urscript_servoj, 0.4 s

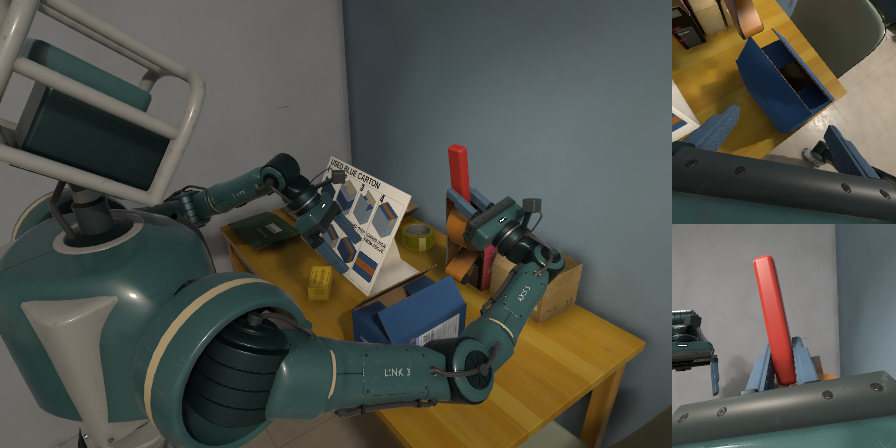R joints 58 22 -28 44 -30 77 -101, 637 -154 382, 15 89 42, 95 -24 18, 22. L joints 69 28 -60 113 -110 79 15, 448 -19 287, 27 -54 -80, -89 -46 2, 108. Torso joints 395. Base. Camera -113 -548 756, 63 62 -46, 67 -73 -7
servoj([1.0083, 0.3898, -0.4916, 0.7715, -0.5239, 1.3489, -1.7613]) # right
rq_move(204) # right
servoj([1.2014, 0.4801, -1.0415, 1.9769, -1.9140, 1.3792, 0.2645]) # left
rq_move(4) # left
set_torso([0.395])
set_base([0.000, 0.000, 0.0000])

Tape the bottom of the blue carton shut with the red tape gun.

servoj([1.0081, 0.3915, -0.4911, 0.7755, -0.5237, 1.3485, -1.7626]) # right
rq_move(254) # right
servoj([1.2237, 0.2929, -1.1373, 1.8537, -2.0891, 1.3932, 0.4503]) # left
